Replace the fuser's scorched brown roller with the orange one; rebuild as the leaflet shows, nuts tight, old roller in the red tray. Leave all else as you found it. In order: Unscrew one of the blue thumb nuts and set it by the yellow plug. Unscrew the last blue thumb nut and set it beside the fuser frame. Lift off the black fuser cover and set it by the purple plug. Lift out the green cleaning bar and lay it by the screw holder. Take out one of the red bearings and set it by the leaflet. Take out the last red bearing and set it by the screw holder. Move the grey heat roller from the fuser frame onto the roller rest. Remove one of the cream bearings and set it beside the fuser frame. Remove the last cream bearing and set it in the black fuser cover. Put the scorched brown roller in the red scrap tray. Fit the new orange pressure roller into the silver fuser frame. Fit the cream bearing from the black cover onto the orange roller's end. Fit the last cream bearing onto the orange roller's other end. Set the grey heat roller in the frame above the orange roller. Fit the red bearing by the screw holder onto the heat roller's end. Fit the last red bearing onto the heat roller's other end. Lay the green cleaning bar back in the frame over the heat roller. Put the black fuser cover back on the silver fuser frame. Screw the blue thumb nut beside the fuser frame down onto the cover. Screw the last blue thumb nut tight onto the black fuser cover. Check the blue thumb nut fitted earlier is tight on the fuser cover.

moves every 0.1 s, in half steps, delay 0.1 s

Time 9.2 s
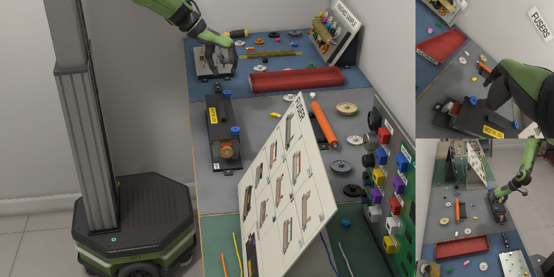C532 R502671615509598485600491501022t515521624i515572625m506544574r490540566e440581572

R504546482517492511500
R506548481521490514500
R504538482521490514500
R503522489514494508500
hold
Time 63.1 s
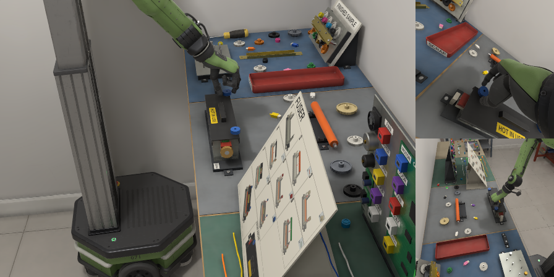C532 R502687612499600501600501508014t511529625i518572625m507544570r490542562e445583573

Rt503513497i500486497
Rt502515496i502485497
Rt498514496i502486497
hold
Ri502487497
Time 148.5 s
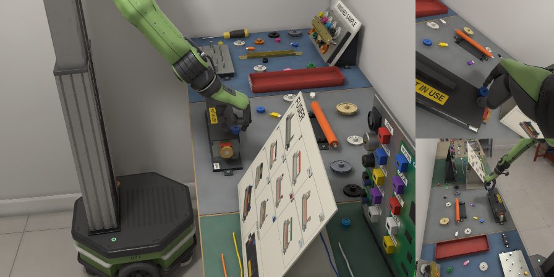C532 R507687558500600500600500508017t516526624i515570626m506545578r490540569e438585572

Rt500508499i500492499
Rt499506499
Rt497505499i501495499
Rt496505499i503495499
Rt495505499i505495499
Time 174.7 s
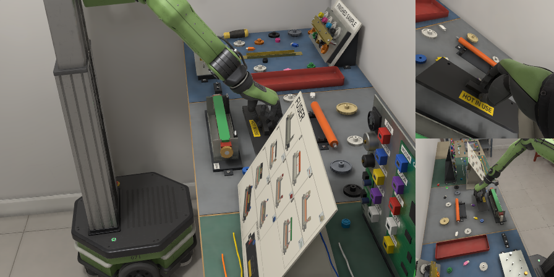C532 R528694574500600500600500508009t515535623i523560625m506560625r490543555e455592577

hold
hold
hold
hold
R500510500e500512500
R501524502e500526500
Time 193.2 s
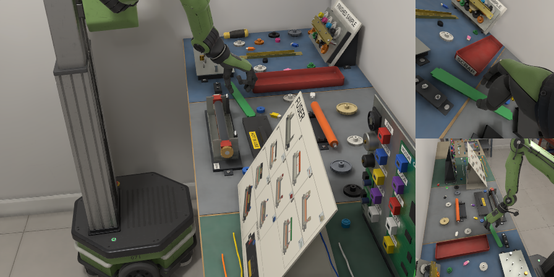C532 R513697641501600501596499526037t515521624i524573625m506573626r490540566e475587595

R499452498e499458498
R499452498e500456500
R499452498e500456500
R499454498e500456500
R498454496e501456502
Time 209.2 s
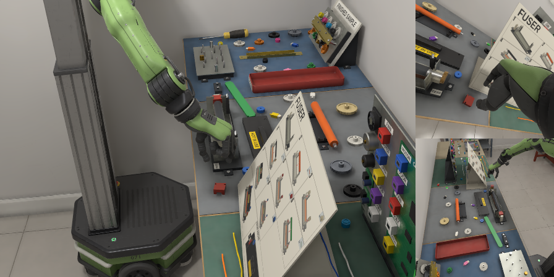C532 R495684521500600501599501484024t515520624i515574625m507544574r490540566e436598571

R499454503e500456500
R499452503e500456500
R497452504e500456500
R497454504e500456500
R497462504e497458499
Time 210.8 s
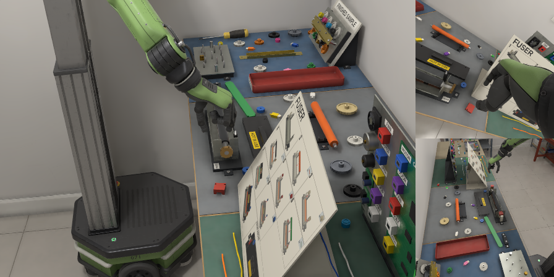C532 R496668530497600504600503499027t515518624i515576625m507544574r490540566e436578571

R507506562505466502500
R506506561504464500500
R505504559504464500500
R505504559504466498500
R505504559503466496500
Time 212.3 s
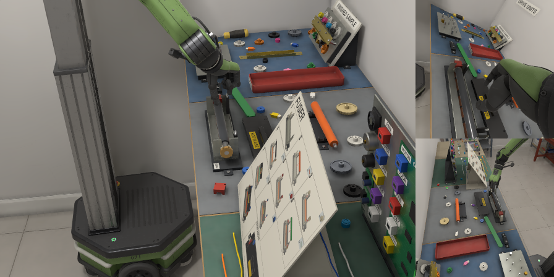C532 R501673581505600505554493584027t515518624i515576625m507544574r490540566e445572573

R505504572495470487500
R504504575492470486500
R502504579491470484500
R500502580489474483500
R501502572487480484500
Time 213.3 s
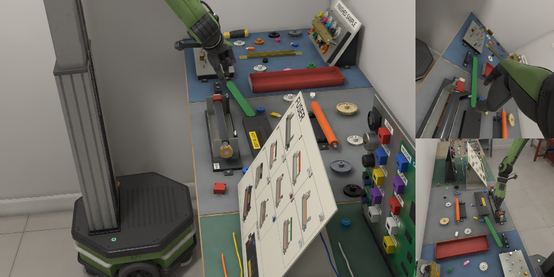C532 R502675612525597495518500598027t515518624i515576625m507544574r490540566e452567575

hold
hold
hold
R500502500
hold
hold
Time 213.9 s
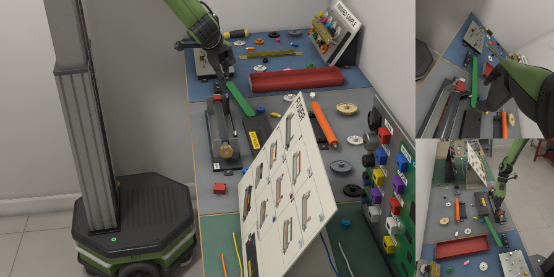C532 R502675612525597495518500598027t515518624i515576625m507544574r490540566e452567575

hold
R498502505502514504500t500503500i500498500
R499504510502528508500t501507499i501493499m500500498r500500499
R499504510502534508500t500503500i500498500m499500500r500499500
R499506510502534508500t501507499i501493499m500500498r500500498
R497506511502534508500t500498501i500502501m500500501r500500501
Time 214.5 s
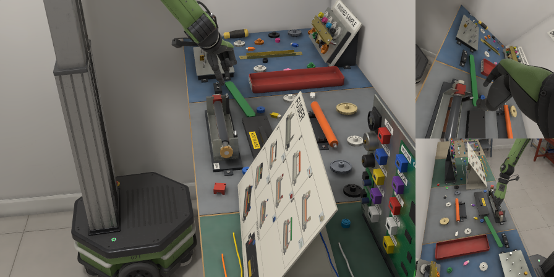C532 R502676613520598493535500594021t515522624i515572625m506544573r490540566e450568575

R498504508501536506500
R498502508501536506500r500500501
R495500507503534505500
R495500507505534504500
R497500506505534504500
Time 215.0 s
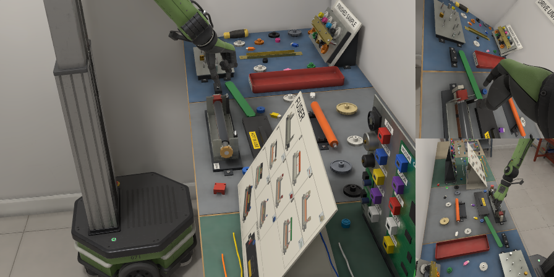C532 R500677615510599490563501577023t515521625i515573626m506544574r490540566e447570574

R497500506504534503500
R496500505504534503500
R494498506505536504500
R493496504505536504500
R491496505504534503500
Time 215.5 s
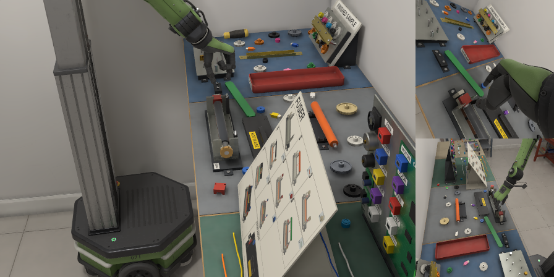C532 R499677616504600492585501552023t515520625i515573626m506544574r490540566e444573573

R491496505505534502500
R490494503507534501500
R490494503507534501500
R490494503507534501500
R493496504506532499500
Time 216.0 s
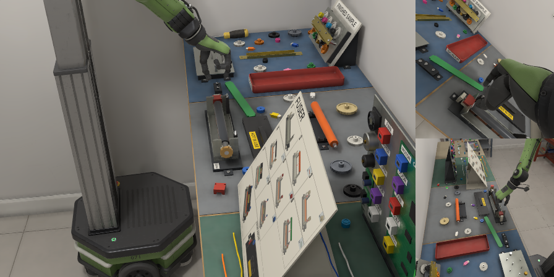C532 R496675617500600497597501522023t515520625i515573626m506544574r490540566e440575572

R495496503504520500500
R498498501
R500500500500500500500
hold
hold
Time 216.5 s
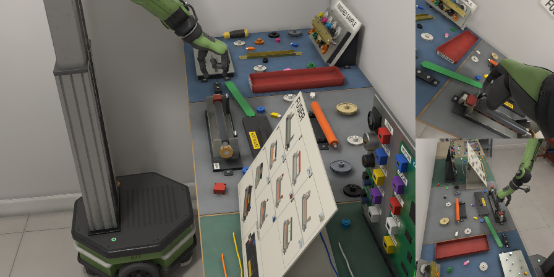C532 R495675618500600500600500507023t515520625i515573626m506544574r490540566e438577572

hold
R501510502e500512500
R501526502e500528500
R501542502e497542499
R501550502e493548499
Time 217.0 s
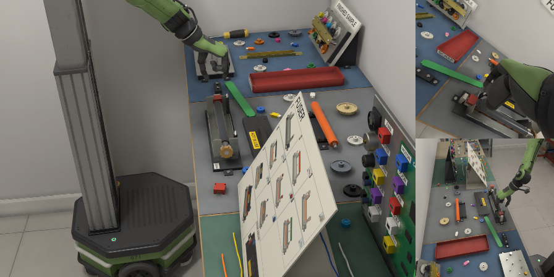C532 R495677618500600500600500507023t515520625i515573626m506544574r490540566e438580571

R501548502e496548500
R501540502e507538501
R501524502e507522501
R501506502
hold
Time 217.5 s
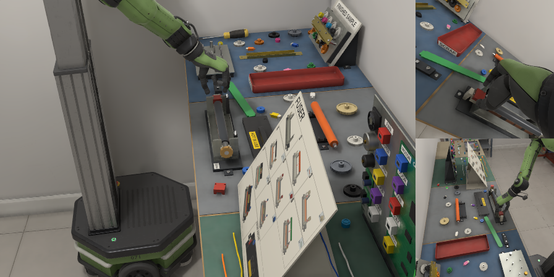C532 R495689618500600500600500507023t515520625i515573626m506544574r490540566e438591572

hold
hold
hold
R500506500
R500516500e497518499
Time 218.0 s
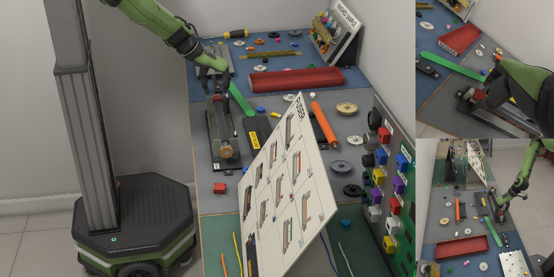C532 R495688618500600500600500507023t515520625i515573626m506544574r490540566e438591572

R500528500e497530499
R501530502e500532500
R501522502e502522499
hold
hold
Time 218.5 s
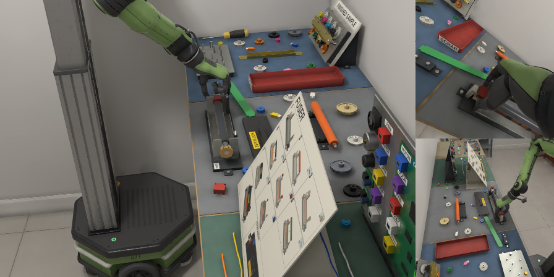C532 R495694618500600500600500507023t515520625i515573626m506544574r490540566e438597572

hold
hold
hold
Rt500507500i500494500
hold
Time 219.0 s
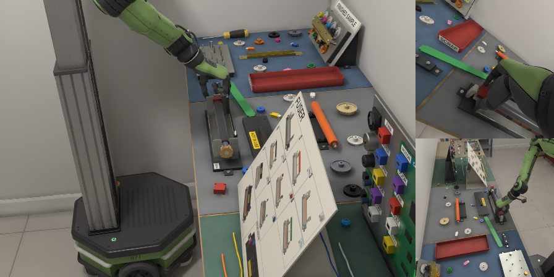C532 R495694618500600500600500507023t515520625i515573626m506544574r490540566e438597572

Ri500494500
Ri500496500
Rt500505499i500494499m500500499r500500499
Rt500511497i501489497m500500497r500500497
Rt501515496i502485496
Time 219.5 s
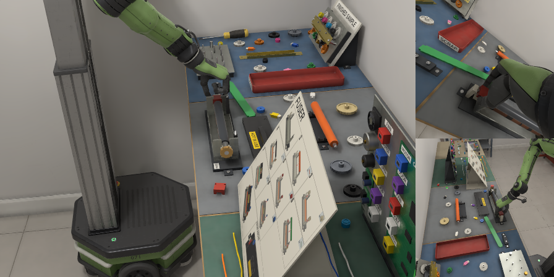C532 R495694618500600500600500507013t515527625i515567626m506544574r490540566e438597572

Ri502486496m500500497r500500497
Rt501515496i502485496m500500497r500500497
Rm500500497
Rm500500497r500500497
hold
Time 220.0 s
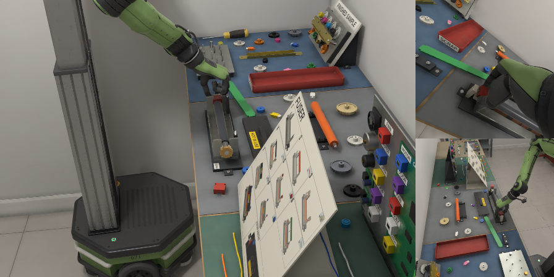C532 R495694618500600500600500507012t515528624i516566626m507544569r490540561e438597572

Rm500500497r500501497
R500494500
R500482500e500482500
R500468500m500500497r500501498e497470499
R498464501e497466499
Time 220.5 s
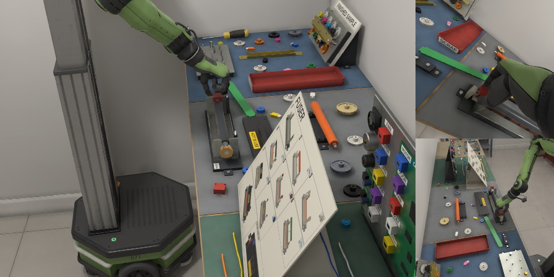C532 R495692618500600500600500507012t515528624i516566626m507544565r490541558e438595572

R498472501e497472499
R500486500e498488501
hold
hold
hold
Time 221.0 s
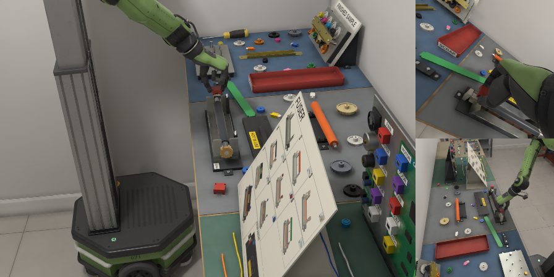C532 R495687618500600500600500507012t515528624i515566626m507544563r490542556e438589571

hold
R491496521498486501500
R482492539498472501500
R480492543498466501500
R482492539498466501500
R482492539498466501500
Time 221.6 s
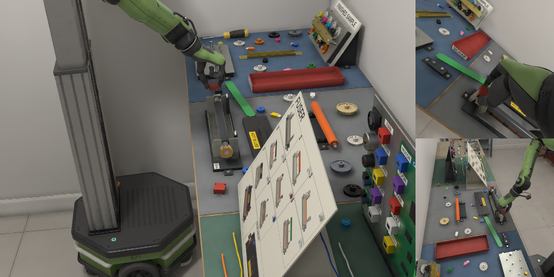C532 R492686624500600499597501524012t515528624i515566626m507544563r490542556e439589572

R482492539500466500500
R481492540503466501500
R482492537504470500500
R488494525502480499500
hold
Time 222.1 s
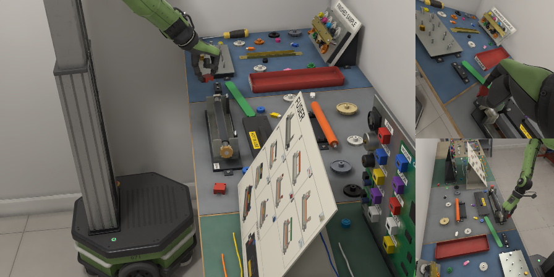C532 R488684634500600500585500552012t515528624i515566626m507544563r490542556e442586572

hold
hold
R501504502
R501514502e500516500
R501530502e500530500
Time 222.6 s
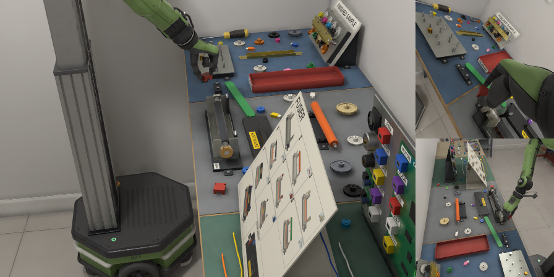C532 R487684636500600500583500555012t515528624i515566626m507544563r490542556e442586572

R502544499e496544500
R500554500t503515496m500501500r500501499e492552498
R501558502e487552498
R502552504500500500500e495548498
R503548505e500544500
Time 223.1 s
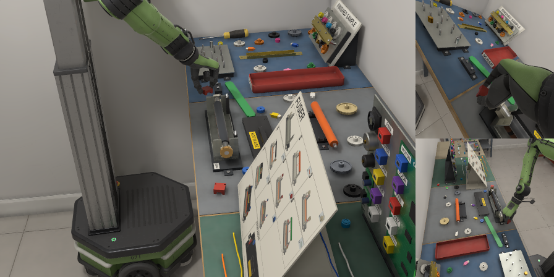C532 R487697635500600501583499555012t516528624i515566626m507545563r490543555e441598572

R503548505e500544500
R503546505e503542501
R503536505t500515496e513534502
R502518504
R501504502
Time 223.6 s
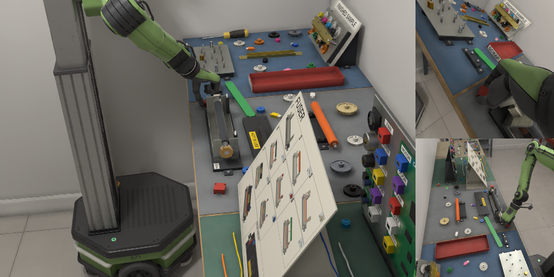C532 R487708636500600500583500555012t516528624i515566626m507545563r490543555e442610572

hold
hold
hold
Rt501513496i501487496
Rt501506499i501494499
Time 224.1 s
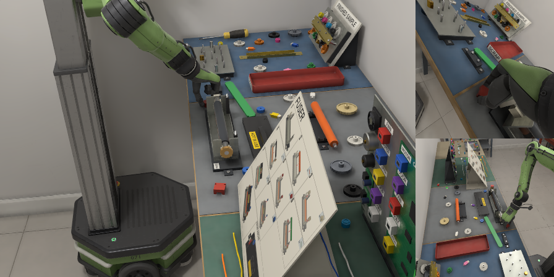C532 R487707635500600500583500555012t515528624i515566626m507545563r490543555e442610572

Rt500499500i500501500
Rt500498500i501502500
Rt500497500i500503500
Rt500496500i500503500
Rt500495500i500505500m500499504r500499503
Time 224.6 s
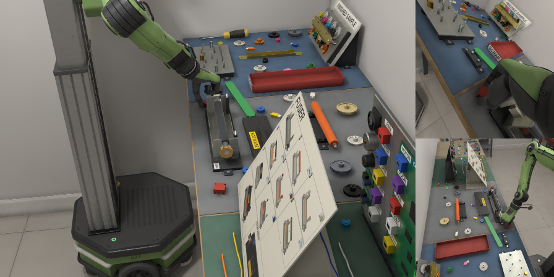C532 R487708635500600500583500555017t515525624i515569626m507545563r490543555e442610572

Rm500498507r500497506
Rm500498508r500498508
Rm500500506r500498506
Rm500501504r500500505
Rm499501503
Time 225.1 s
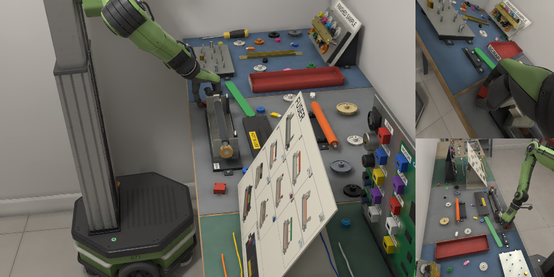C532 R487708636500600500583500555022t515521624i515573626m507543572r490540563e442610572

hold
Rr500500501
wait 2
R500496500
R500484500e503484501
R500470500e502470499
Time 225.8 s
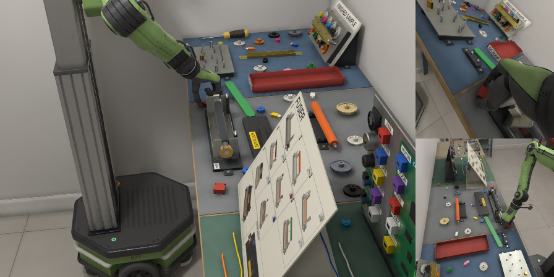C532 R487707635500600500583500555023t515521624i516573626m506544574r490540566e442610572

R498458501e503460501
R498448501e505452502
R500444500e510448501
R501446497e507450501
R498448496e503454501
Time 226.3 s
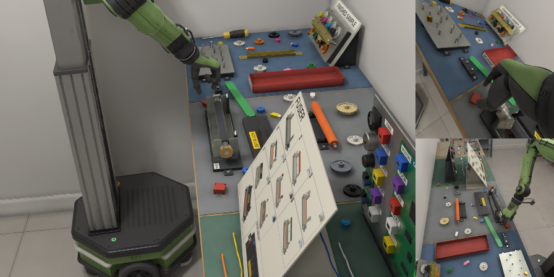C532 R487694636500600499584500555023t515521624i516573626m506544574r490540566e443599573

R497452495e500458500
R497452495e500458500
R495450496e500456500
R496450497e500456500
R498452496e500456500
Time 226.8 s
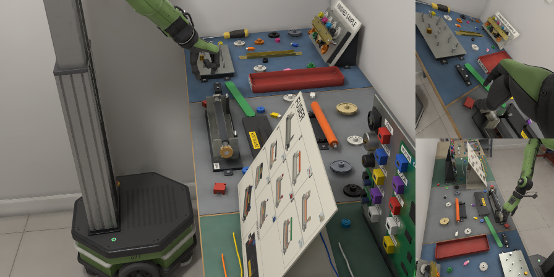C532 R487682636500600499584500555023t515521624i516573626m506544574r490540566e444586573

R498456496e497458499
R498466496e490466499
R498480496e492480498
hold
hold
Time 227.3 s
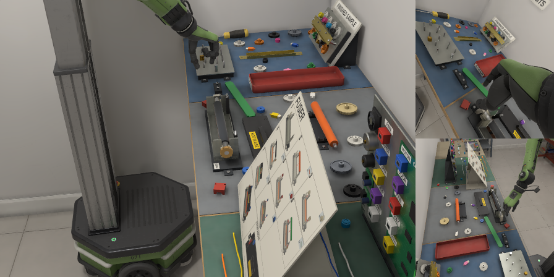C532 R487673635500600500583500555023t515521624i516573626m506544574r490540566e442576572

hold
R501498502
hold
Rt500499500i500501500m500500501
Rt500493501i501508501m500500510
Rt500482501i501520501m499507529
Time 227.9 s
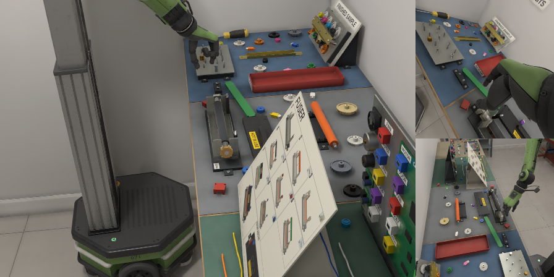C532 R487673636500600500583500555023t515520624i516574626m506544575r490540566e442576572

Rt500473499i503526499m499535546
Rt500474498i506521498m500555540
Ri507514497m501553522
Rm502533504
Rm501514499
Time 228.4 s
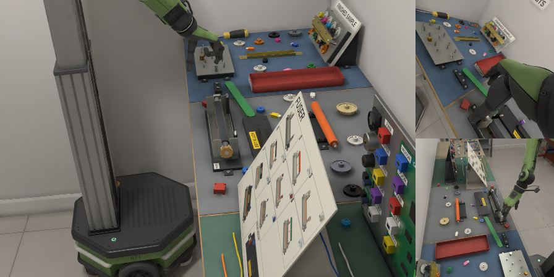C532 R487673636500600500583500555092t515490624i521603625m505592626r490540566e442576572

hold
Rt500499500m500502500
hold
hold
R510508476496508500500t500507501i500488501m500491500
R523518451490516499500t500514501i500483501m500487500
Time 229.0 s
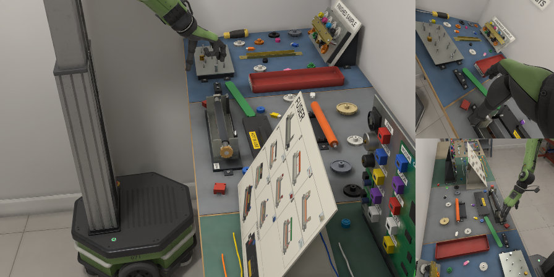C532 R487674635500600500584500555096t515488623i524606624m506606625r490540566e442576572

R532526433491522500500t500514501i500485501m500488500
R535528422494524501500t500511501i500487500m500488500
R537526416496524500500i500487500m500488500
R535526413497526499500i500488500m500488500
R532524412499524498500t500501498i500493500m500488500
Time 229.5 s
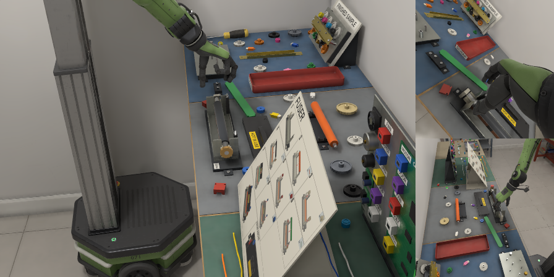C532 R496681615499600494593503536064t515505626i524581625m506586625r490540566e441577572

R527522411502520499500t500507499i500495500m500489500
R521522409505518502500t500510499i500496500m500495500
R512522409508518502500t500511500m500496500
R499520419506516503500t500506500i500501500m501500500
R487520434504516503500t500503500i500497500m500496500r500500499
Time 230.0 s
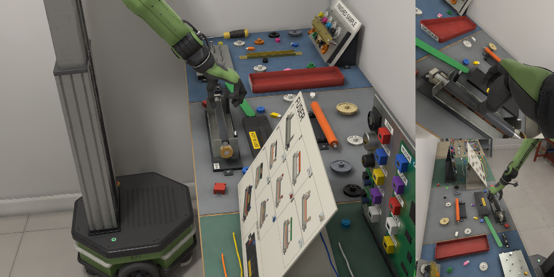C532 R502687590497600499598503518044t515515624i524573625m506574625r490540566e438579572

R480520459501514497500t500502500i500499500m500499500r500500501
R480520479501512493500t500505500i500499500r500500501
R487512493499508494500t500506500i500499500m500498500r500500499
Rt500503500i500501500m500501500r500500499
Rt500501500
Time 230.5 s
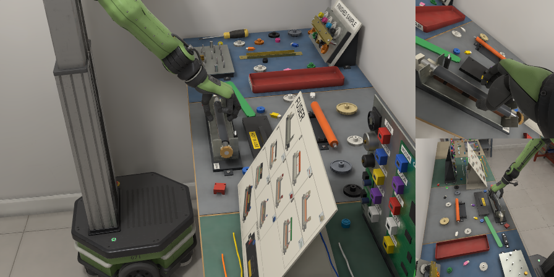C532 R498691582500600500600500507036t515521624i524572625m506572625r490540566e430586571

Ri500501500r500500501
hold
hold
hold
hold
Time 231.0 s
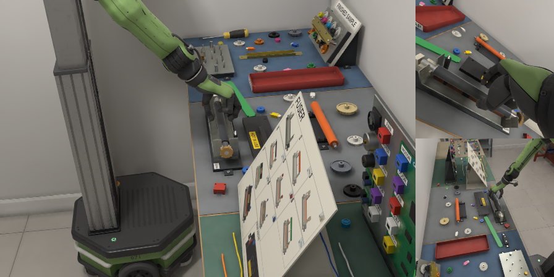C532 R498691582500600500600500508037t515521624i524573625m506573625r490540566e430586571

hold
R498504501
R498516501e500516500
R500526500e500528500
R503528501e502528499
R503518501e502518499
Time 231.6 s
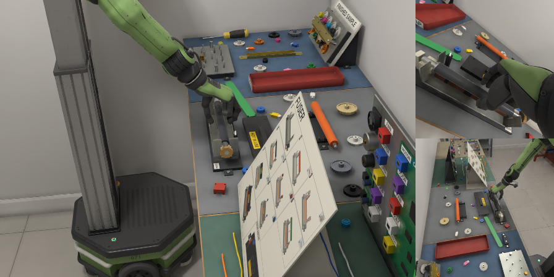C532 R498694582500600500600500508037t515521624i524573625m506573625r490540566e429589571

hold
hold
hold
hold
Rt500501500m500499500
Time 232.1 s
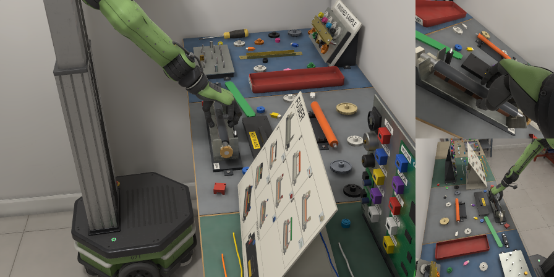C532 R498697582500600500600500508037t515521624i524573625m506573625r490540566e430591571

Rt500509500i500491500m500491500
Rt500503500i500499500m500499500
Rt500508498i500497499m500497499r500500498
Rt500504500i500495500m500495500r500500499
Ri500496500m500496500r500499500
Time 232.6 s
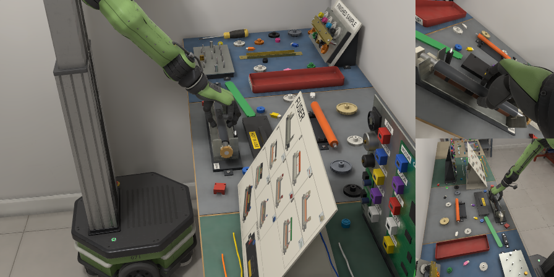C532 R498697582500600500600500508027t515527624i524569625m506569625r490540565e430591571

Rm500496501r500500501
Rt500501500m500499500
Rt500507498i499497499m500497499r500501499
Rt501512496i499495498m500495497r500500497
Rt501513496i499494498m500494497
Rt501513496i499493498m499493497r500500497
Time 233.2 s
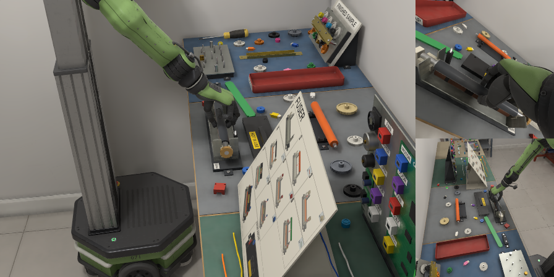C532 R498697582500600500600500508021t515530624i523566625m507566625r490540564e430591571

Ri499493499r500500497
hold
Rm500493498r500500497
hold
R500494500r500501497
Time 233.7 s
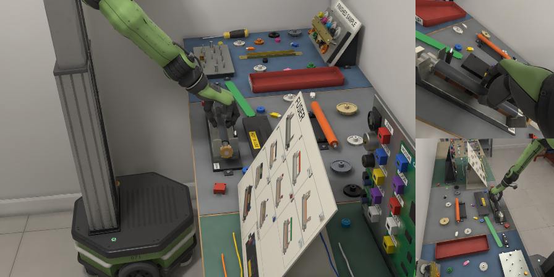C532 R498697582500600500600500508020t515530624i523565625m506565625r490540560e430591571

R500480500e500480500
R500464500e502464499
R498452501r500501498e506452499
R496448502e507448501
R498452501e502454499
